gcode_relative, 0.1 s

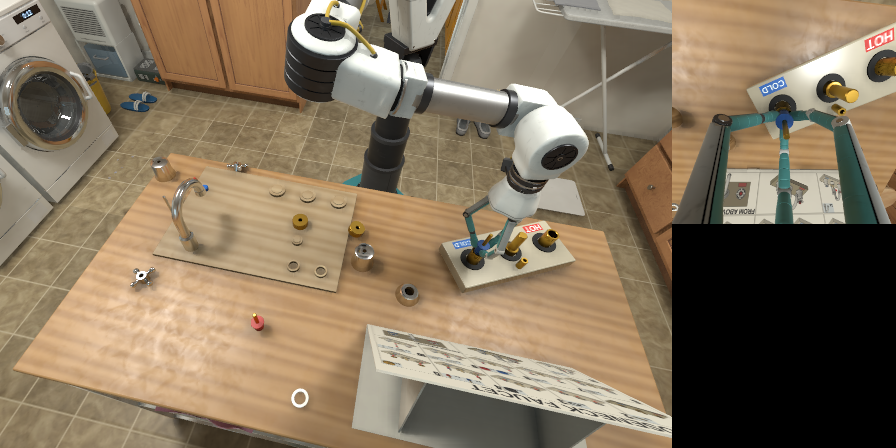R 571 -247 92, 4 3 -100, 94 32 5, 14, tips 0 -14 199, 12 8 199, -10 7 199. Base. Camera 699 -757 698, -47 36 -81, 55 83 5

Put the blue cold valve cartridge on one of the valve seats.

G91 G1 X0.4 Y-0.1 Z-0.4 A0.0 B0.0 C0.0 S0.0
